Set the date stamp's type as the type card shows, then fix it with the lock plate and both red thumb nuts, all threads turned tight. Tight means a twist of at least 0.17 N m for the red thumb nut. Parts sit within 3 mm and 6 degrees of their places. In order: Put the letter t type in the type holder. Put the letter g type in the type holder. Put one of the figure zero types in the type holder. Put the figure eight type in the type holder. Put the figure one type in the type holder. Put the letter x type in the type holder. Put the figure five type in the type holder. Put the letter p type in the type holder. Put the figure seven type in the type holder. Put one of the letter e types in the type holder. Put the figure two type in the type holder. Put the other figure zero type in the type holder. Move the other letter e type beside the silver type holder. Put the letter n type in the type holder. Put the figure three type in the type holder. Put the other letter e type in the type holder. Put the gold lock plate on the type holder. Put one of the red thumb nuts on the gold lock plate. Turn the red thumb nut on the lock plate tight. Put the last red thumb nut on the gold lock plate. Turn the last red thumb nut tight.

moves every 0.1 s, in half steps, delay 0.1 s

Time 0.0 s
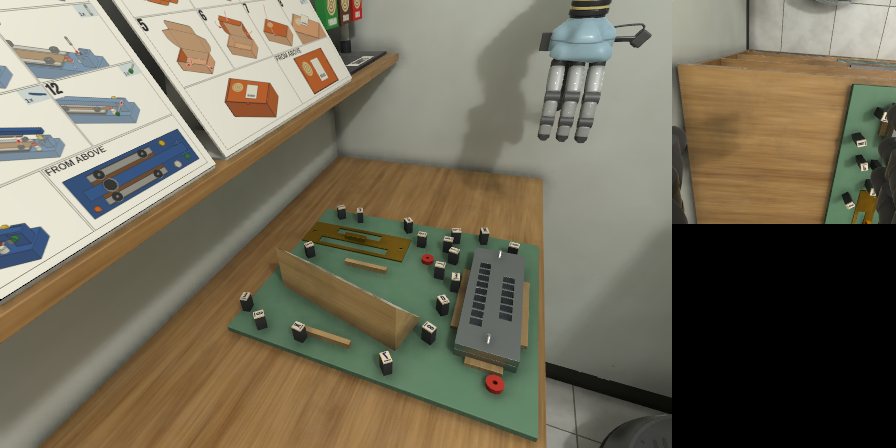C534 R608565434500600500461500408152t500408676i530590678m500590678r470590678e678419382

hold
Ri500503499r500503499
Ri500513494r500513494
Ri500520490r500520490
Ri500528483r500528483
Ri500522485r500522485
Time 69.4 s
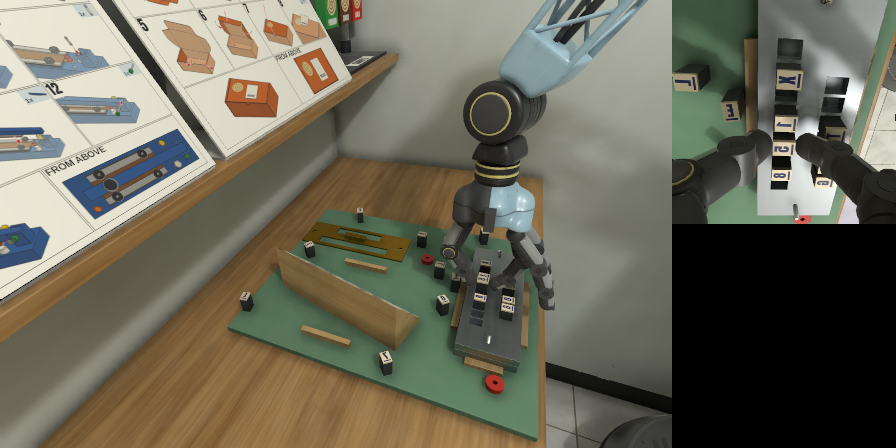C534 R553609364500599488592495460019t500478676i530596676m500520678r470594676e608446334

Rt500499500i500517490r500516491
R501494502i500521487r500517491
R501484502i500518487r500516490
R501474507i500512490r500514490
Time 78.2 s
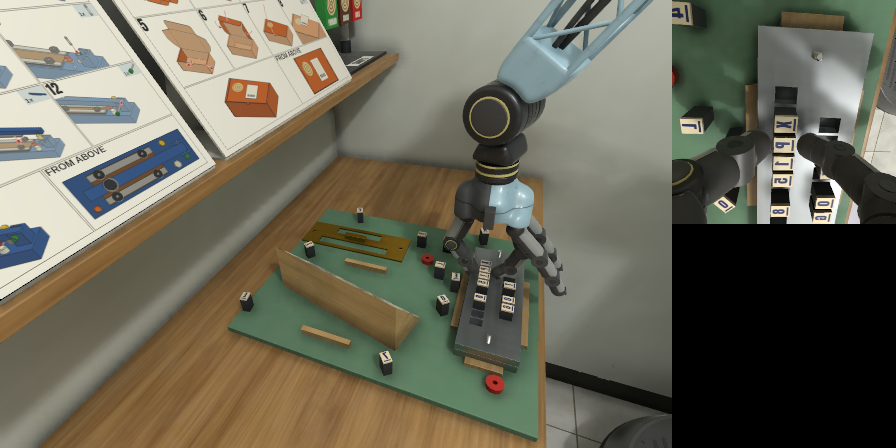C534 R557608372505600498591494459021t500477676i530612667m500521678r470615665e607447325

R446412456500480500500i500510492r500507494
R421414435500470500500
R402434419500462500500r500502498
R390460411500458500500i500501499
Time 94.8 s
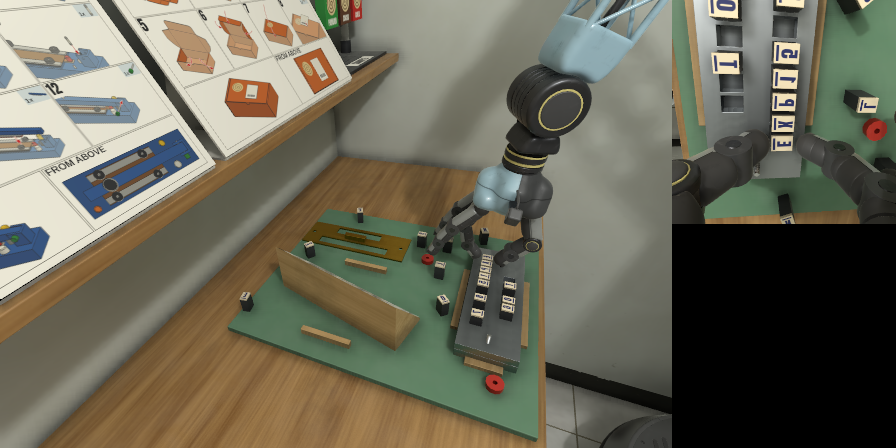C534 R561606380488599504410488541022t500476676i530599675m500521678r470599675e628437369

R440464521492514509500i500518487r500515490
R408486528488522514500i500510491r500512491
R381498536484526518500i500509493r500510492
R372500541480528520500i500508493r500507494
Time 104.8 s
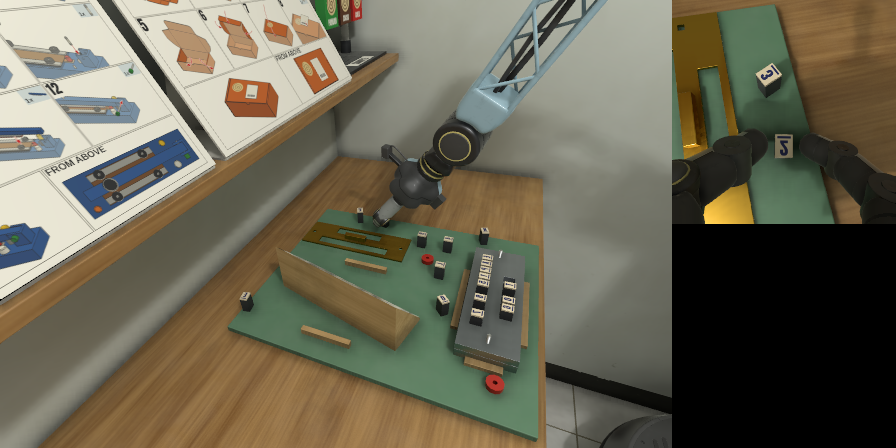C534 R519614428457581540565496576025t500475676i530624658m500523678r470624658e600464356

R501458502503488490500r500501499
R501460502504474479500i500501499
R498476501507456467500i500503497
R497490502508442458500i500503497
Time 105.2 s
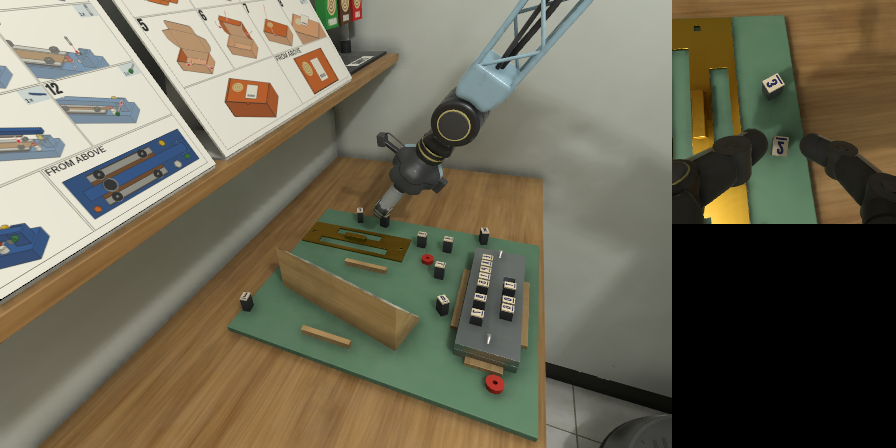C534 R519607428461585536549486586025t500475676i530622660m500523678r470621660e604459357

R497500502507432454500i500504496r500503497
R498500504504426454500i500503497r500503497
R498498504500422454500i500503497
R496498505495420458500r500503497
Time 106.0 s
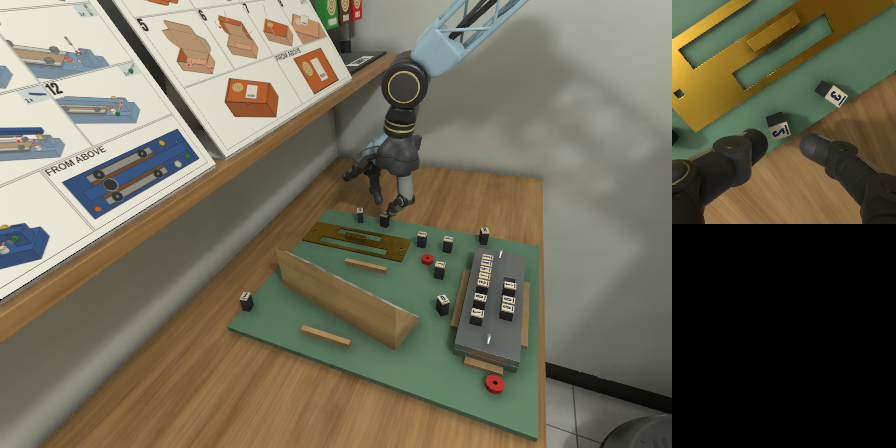C534 R519607428490599509438487577025t500474676i530618663m500523678r470618663e612470387

R498500501491456485500i500507494
R499500498494474492500
Ri500504497
Ri500503497
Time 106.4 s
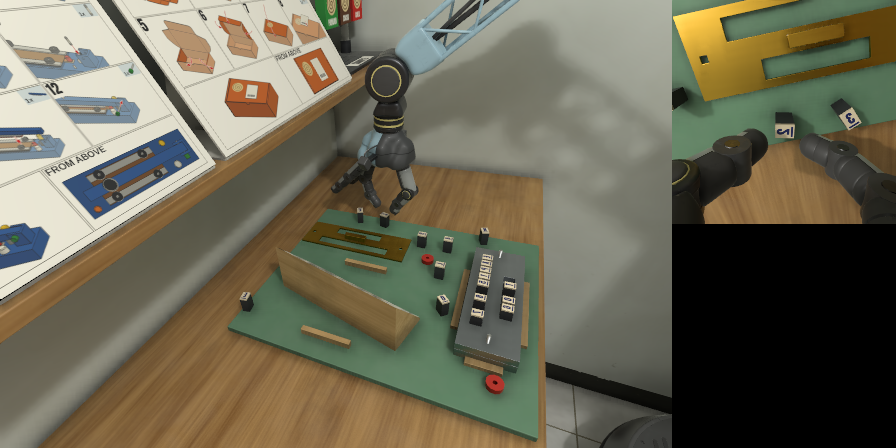C534 R519607429496600503422495562025t500475676i530623658m500523678r470619662e612475391

R500500500500500500500
hold
hold
R500514500
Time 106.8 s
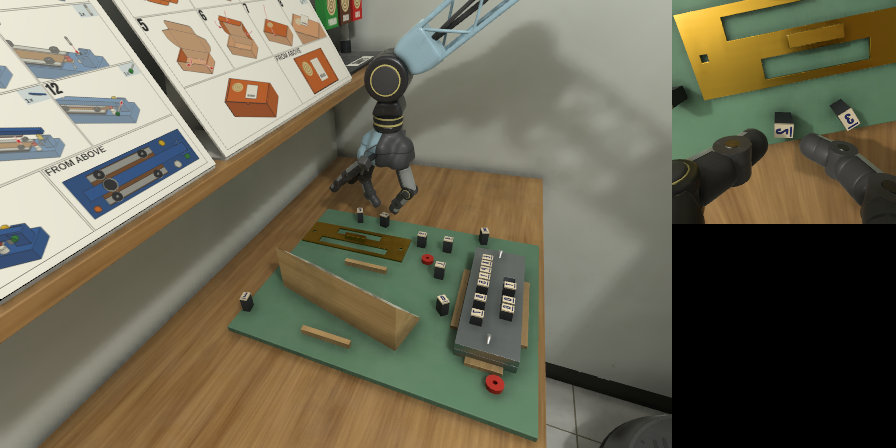C534 R519607429496600503422495562025t500475676i530625657m500523678r470619662e612475391

R500526500500498500500
R500532500
R498528501e499518508
R500520500
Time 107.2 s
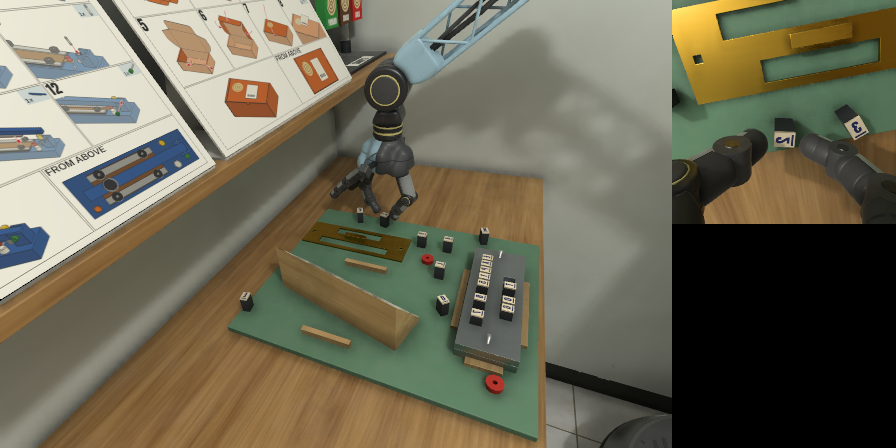C534 R519612429497600503421496561025t500475676i530625657m500523678r470619662e611478392

R500514500
R500508500
hold
R500500500
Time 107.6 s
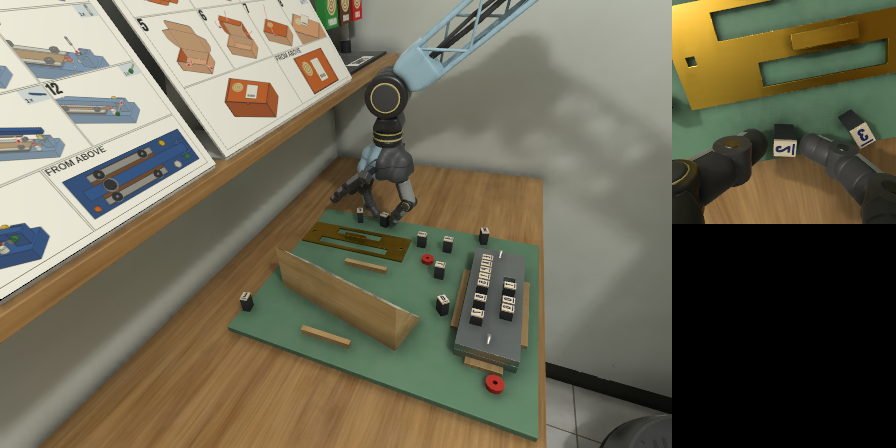C534 R518614429496600503421495561025t500475676i530625657m500523678r470619662e611480393

hold
Rt500503500m500498500
Rt500506500m500494500
hold
Rt500506500m500494500
Rt500506500m500494500
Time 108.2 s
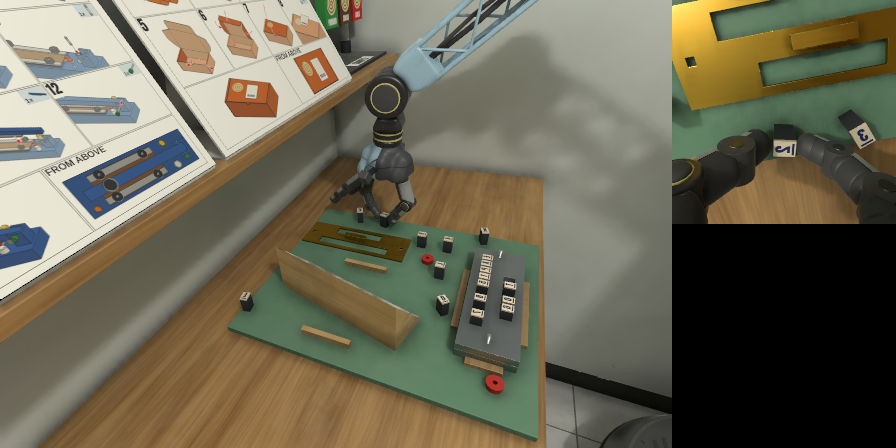C534 R518614429496600503421495561016t500479676i530625657m500519679r470619662e611480393

Rt500502499i500499501m500496498
Rt500504498i500495504m500491496r500503497
Rt500507496i500493506m500487494r500499501
R500498500i500493506r500495504
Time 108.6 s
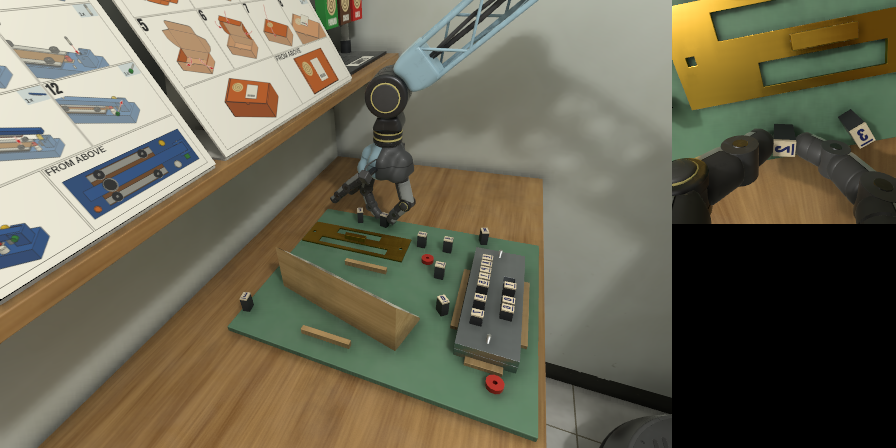C534 R518614429496600503421495561014t500480676i530622659m500517678r470618663e611480393

R500486500t500508497i500492506r500494504
R500468497500498500500i500492506r500494504
R505442486500484500500i500492506r500494504
R511426471500464500500i500492505r500492505
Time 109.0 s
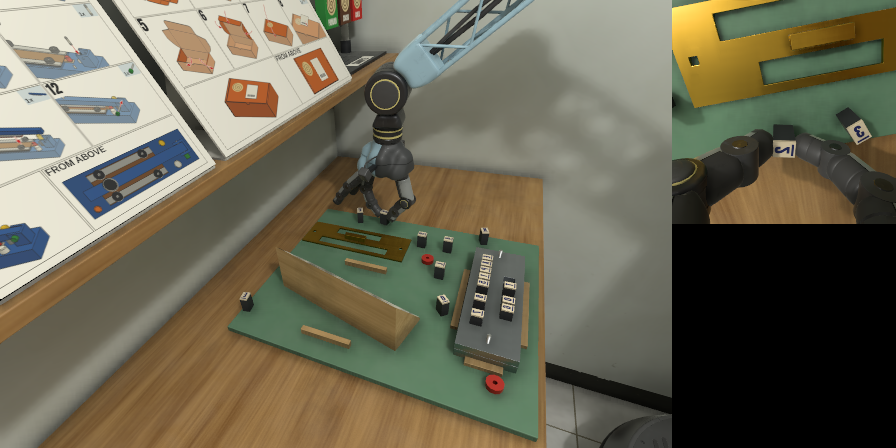C534 R518612428496600503421495561013t500481676i530614665m500517678r470611668e611479393

R519436450500436497500i500492505r500492505
R528458432501414494500i500492505
R530482418499398493500i500492505r500496502e531464507
R531492413499390493500e530472512
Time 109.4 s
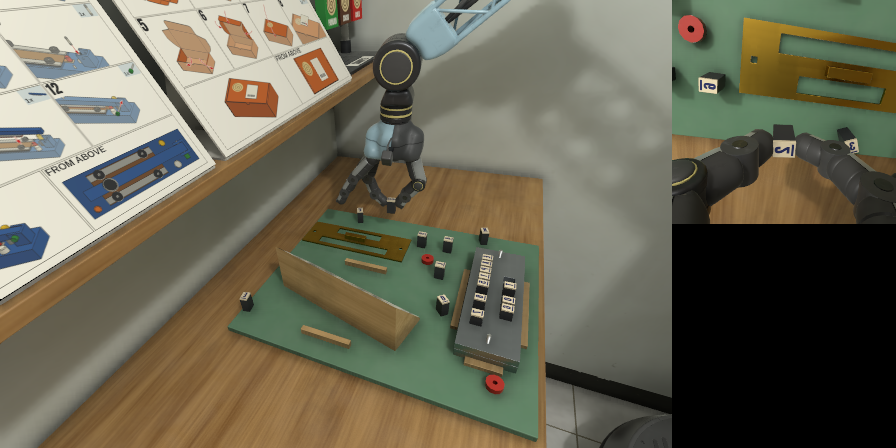C534 R523599417497600502401497515013t500481676i530604672m500517678r470603673e619465392

R534500410499388493500r500497501e527480515
R534500410499388496500i500499500r500497501
R534500410496388495500r500496502
R532500411496388495500i500499500r500496502
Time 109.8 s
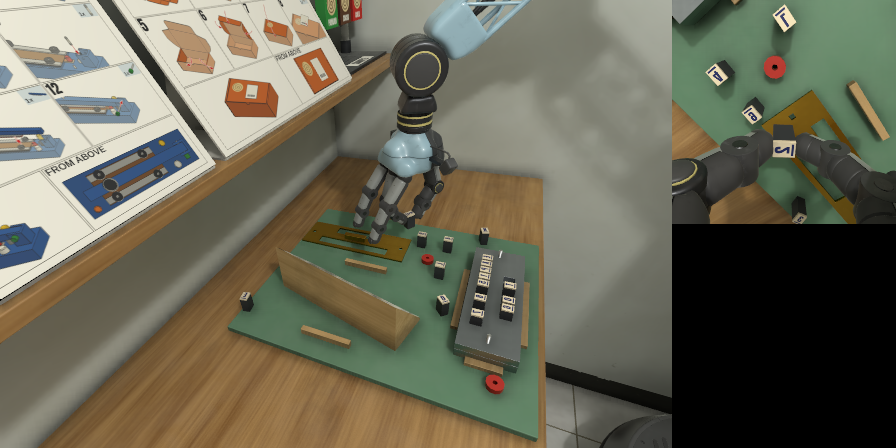C534 R530599399499600501420500439013t500481676i530599675m500517678r470599674e625461394

R531502410496388495500i500497501r500496502
R531502410496388495500e515504516
R534500410496388495500i500497501e513508520
R534500410495388496500e510510520
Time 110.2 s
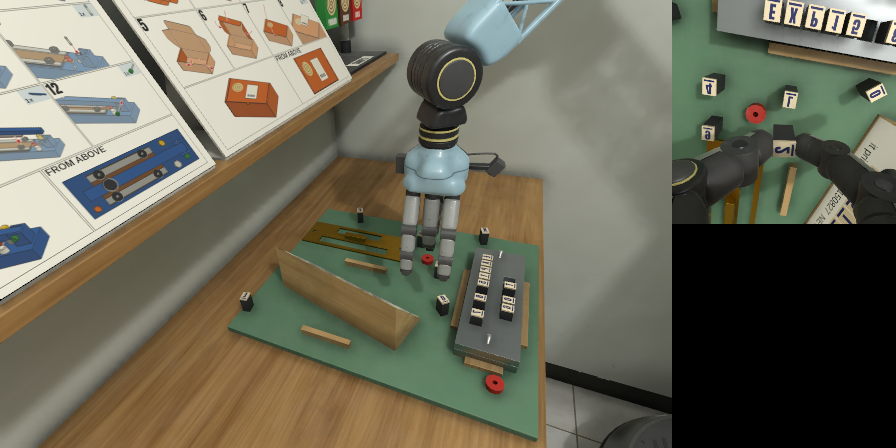C534 R536599382501600500479500402013t500481676i530596676m500517678r470595676e627460396

R533500411495388496500e506512518
R532502411493388498500
R531506415493394498500
R528508425493406498500
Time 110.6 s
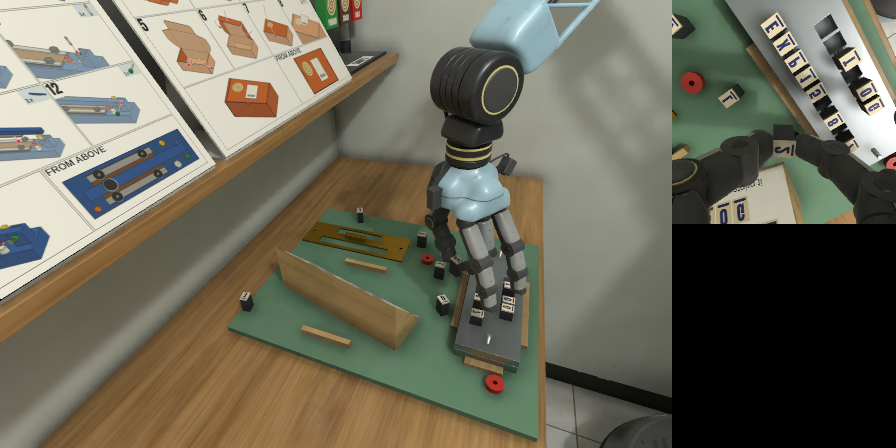C534 R543599362503600499564497423013t500481676i530595676m500517678r470595677e628463400

R520510444496430498500
R511508466497456500500e495518509
R508506484497480500500
hold
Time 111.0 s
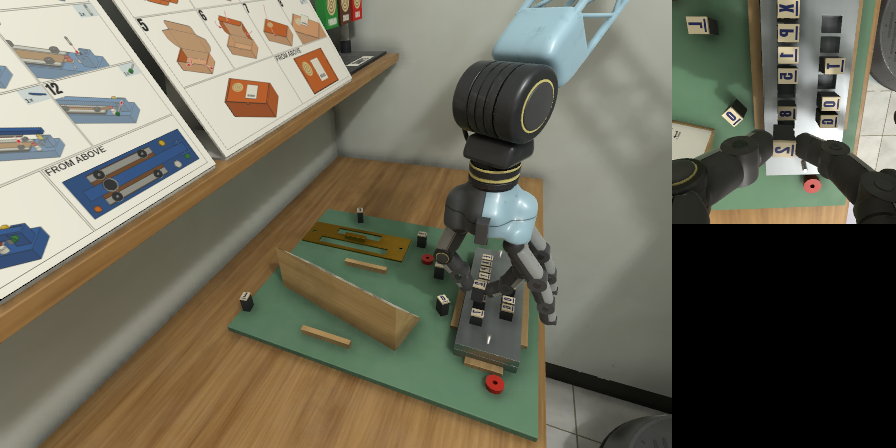C534 R547600352504600499590496457013t500481676i530595676m500517678r470595677e627466401

R500500500
hold
R500500500
R500504500
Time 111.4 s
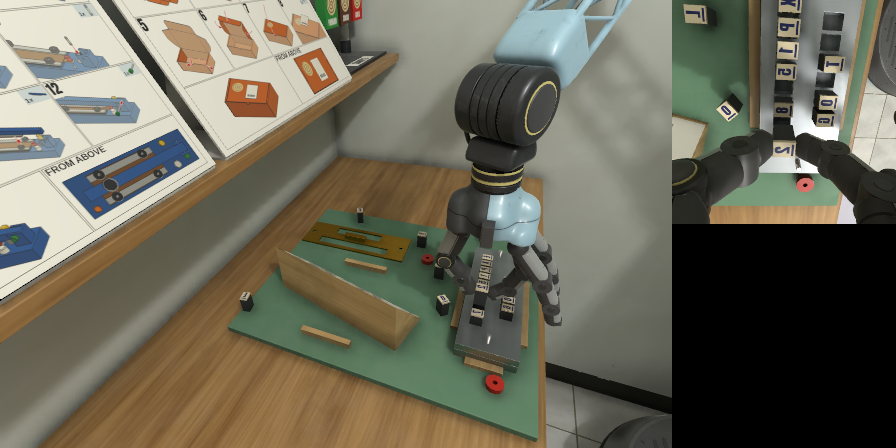C534 R547601351505600498591495459013t500481676i530595676m500517678r470595677e627466402

R502508499498502501500
R502510499
R501510502
R501510502
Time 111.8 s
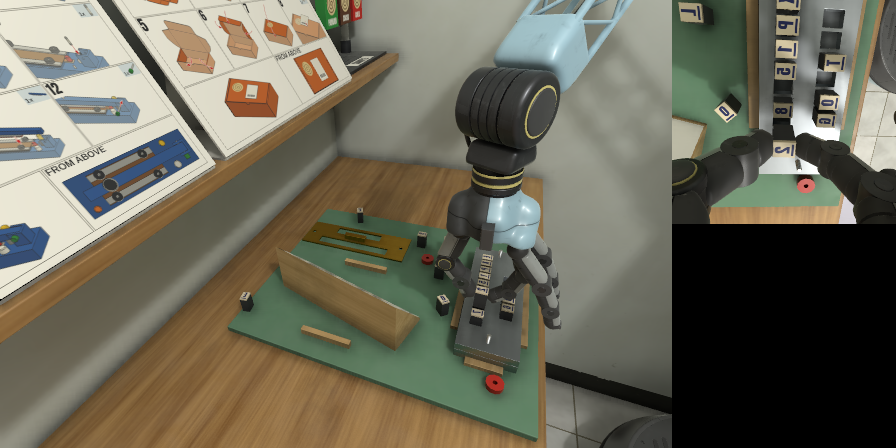C534 R547602351504600497591495458013t500481676i530595676m500517678r470595677e627467402

R500512500
R500510500
R500510500
R500510500
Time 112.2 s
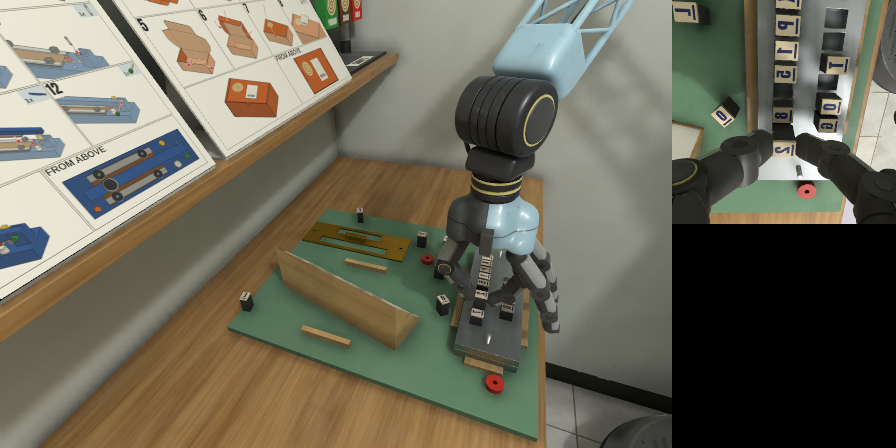C534 R548604351504600497591495458013t500481676i530595676m500517678r470595677e626468402

R500510500
R500510500
R500512500
R500512500
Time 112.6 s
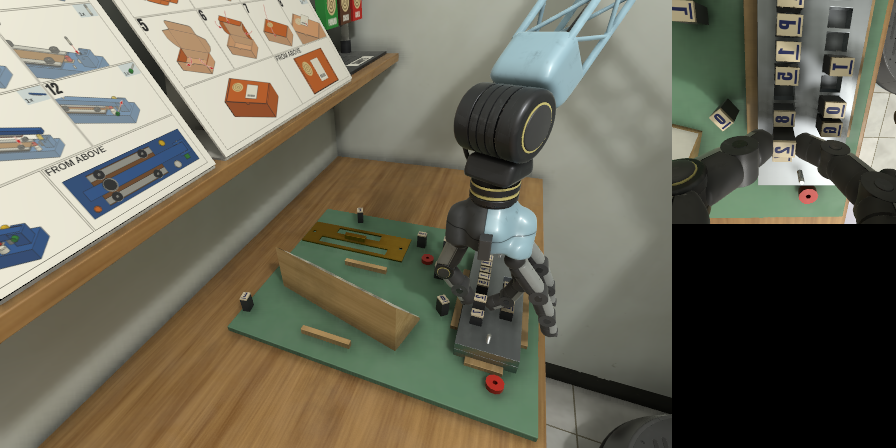C534 R547607351504600497591495458013t500481676i530595676m500517678r470595677e625470402

R500510500
hold
hold
R500500500
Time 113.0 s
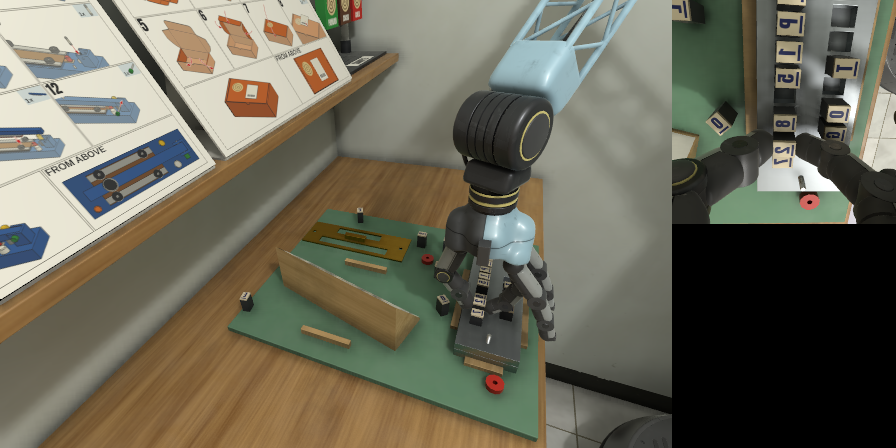C534 R547608351504600497591495458013t500481676i530595676m500517678r470595677e624471402

hold
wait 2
R501500502
hold
hold
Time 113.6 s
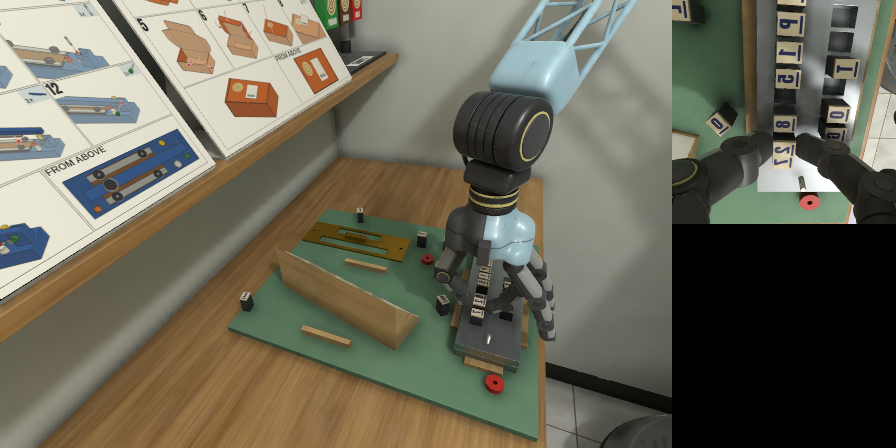C534 R547609352504600497591495458013t500481676i530595676m500517678r470595677e624471402

R500498500
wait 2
Rt500504499m500494498
Rt500501500m500499500
Rt500499500m500501500
hold
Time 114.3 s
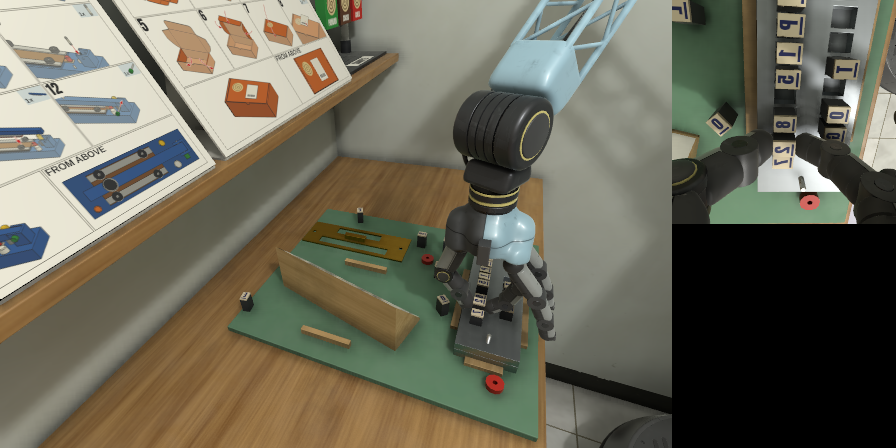C534 R547608352504600497591495458014t500480676i530595676m500518678r470595677e624470402

Rt500499500m500501500
Rt500499500
Rt500495499m500504499
hold
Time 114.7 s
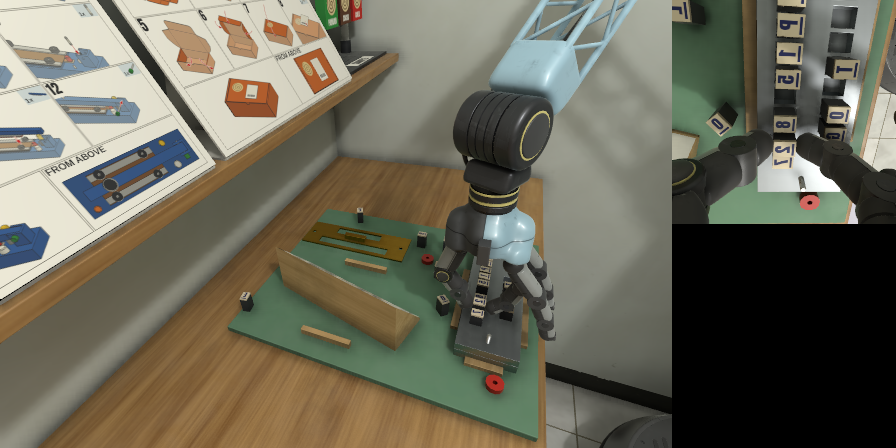C534 R547608352504600497591495458018t500479676i530595676m500519678r470595677e624470402

Rt500497500i500509496m500503500r500508496
Ri500515492r500516491
R500492500i500515492
R500480500
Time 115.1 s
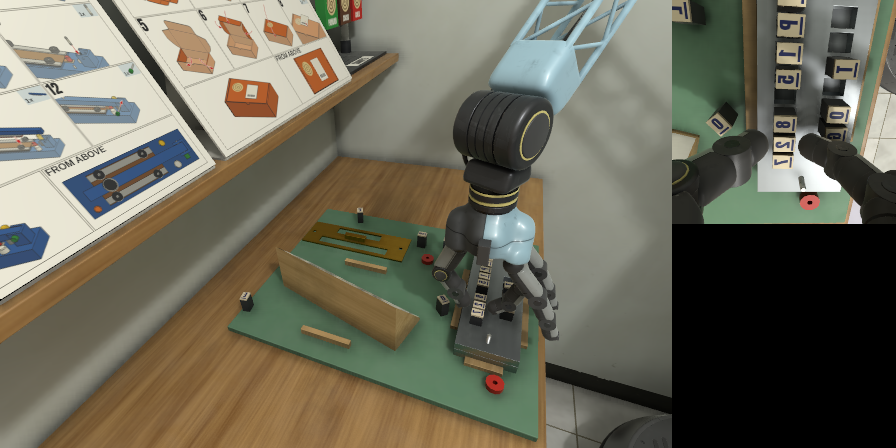C534 R547608352504600497591495458024t500475676i530605671m500522678r470605671e625470402

R495462504502508496500i500507495m500501500r500507495
R488448507503522490500i500509493r500510493
R473454514505544481500i500510492r500511492e481500479
R460482521508566471500i500509493r500509493
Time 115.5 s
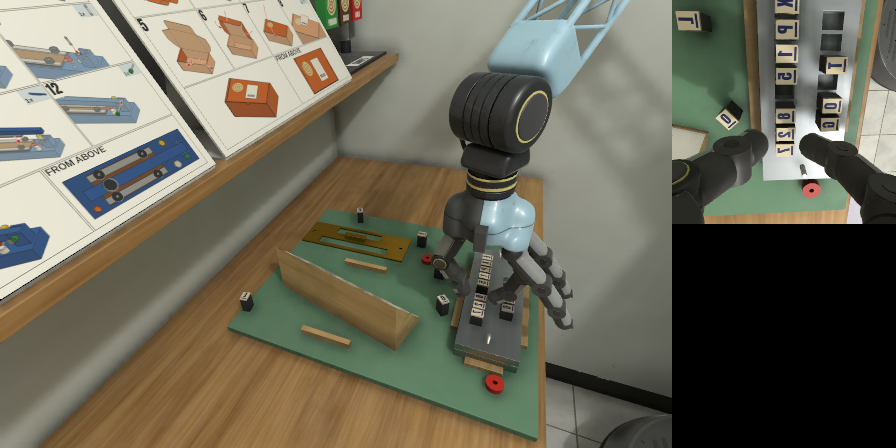C534 R546600353508600498585492449025t500475676i530616664m500523678r470616664e624467399

R452516527512580463500i500506495r500505495
R450540526518582461500i500504497r500503497
R460546521520568467500r500502498
R474538515517546477500i500501499r500502499
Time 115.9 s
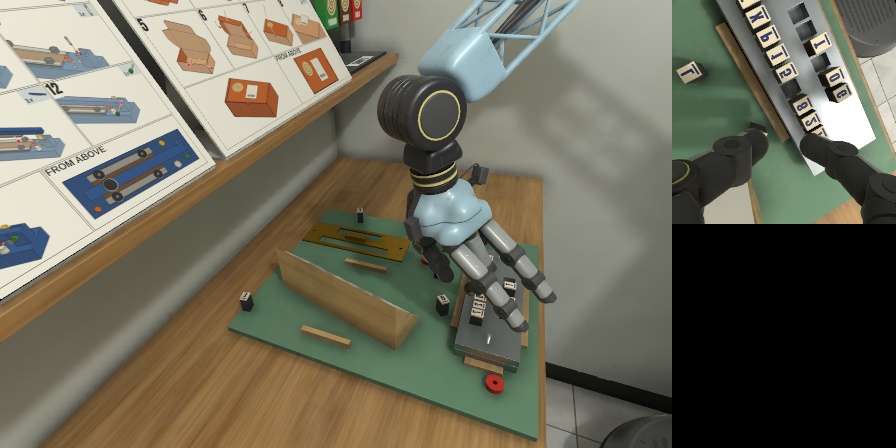C534 R537604358531595496542482411025t500475676i530624657m500523678r470623658e609480390

R487522510511526489500
R495508504506510495500
hold
hold
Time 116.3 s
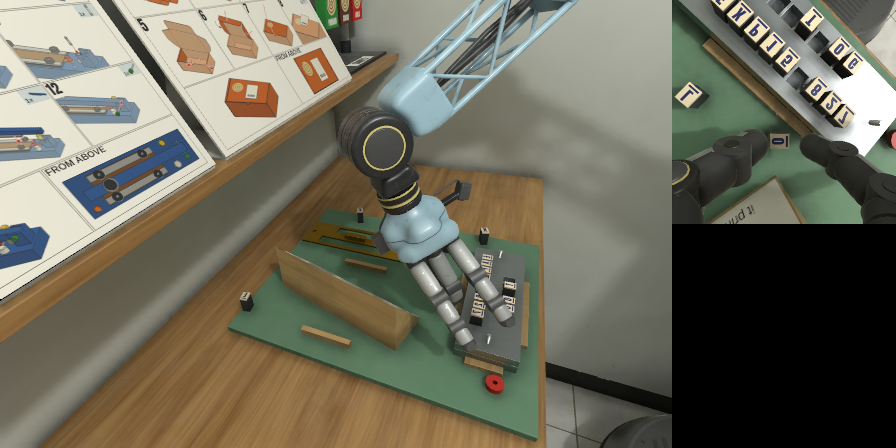C534 R535607359539592496525485404025t500475676i530624657m500523678r470625657e604485386

R500500500
R500508500
R500520500500498500500
R501530502
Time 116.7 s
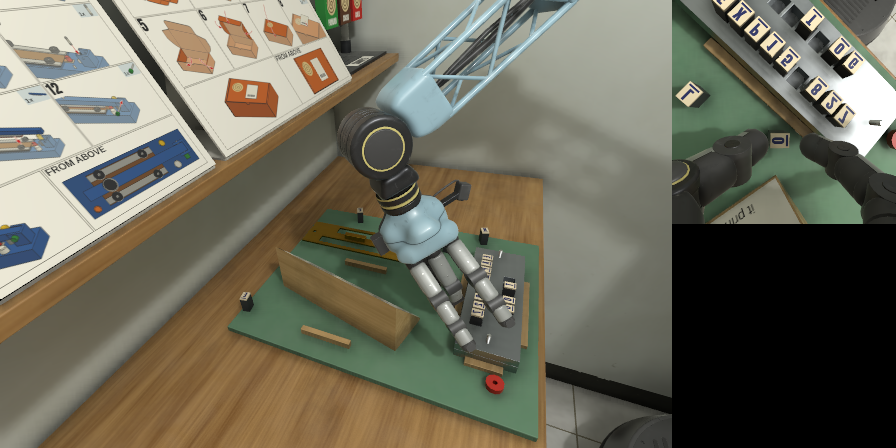C534 R534608359539592496526485405025t500475676i530624657m500523678r470625657e604485386

R501530502
R501524502
R500518500e499514506
R500512500
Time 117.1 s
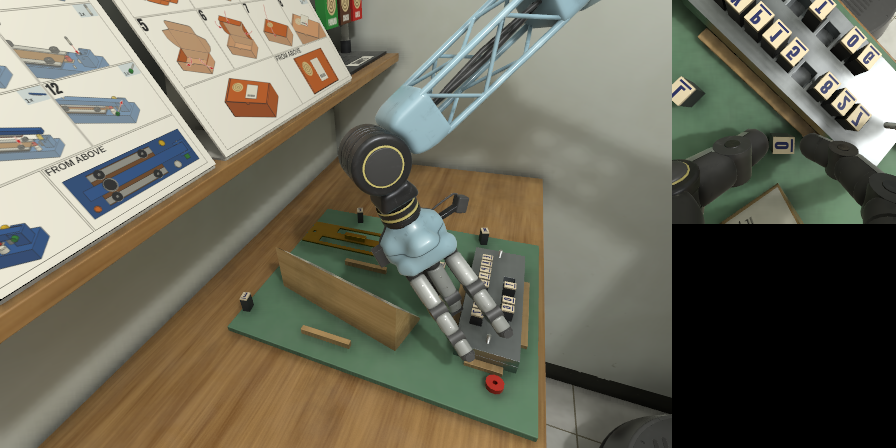C534 R535614359539592496526485405025t500475676i530624657m500523678r470625657e603488386

hold
hold
hold
Rt500503500m500497500
Rt500505500m500495500
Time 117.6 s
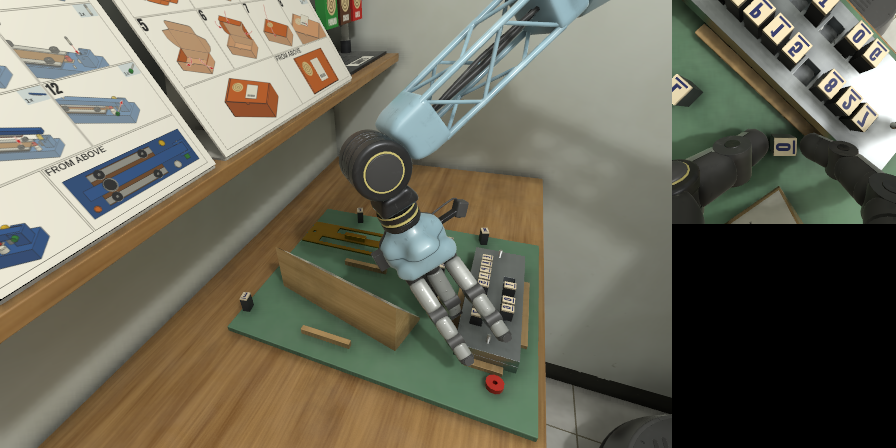C534 R535615359539592497526485405025t500475676i530624657m500523678r470625657e603490387

hold
Rt500505500m500495500
Rt500505500m500495500
Rt500501499m500498499
Rt500503498i500498502m500494497r500498501
